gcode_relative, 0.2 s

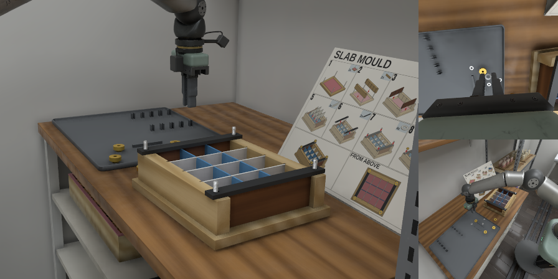R 685 236 125, 0 0 -100, 1 -100 0, 14. Base. Camera 128 -878 400, 46 84 -29, 88 -48 2

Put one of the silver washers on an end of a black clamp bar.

G91 G1 X-28.3 Y-28.6 Z15.1 A0.0 B0.0 C0.0 S9.2
